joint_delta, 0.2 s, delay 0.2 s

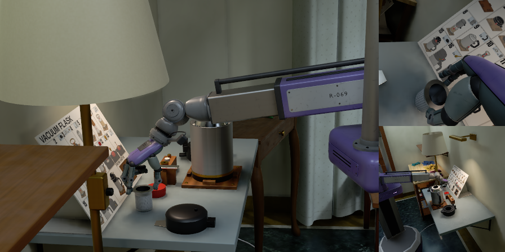R joints -68 81 163 25 -50 -43, 256 702 68, 0 2 -100, -17 98 2, 59, tips 15 11 122, 24 90 123, 6 80 124, -9 31 78, -19 33 70. Torso joints 706. Base. Camera -1286 804 694, 95 -15 -28, -17 -99 -4

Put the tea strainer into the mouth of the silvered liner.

R500500500500500500480t500512499i500493501m500493499r500499496l502499495 B500500500
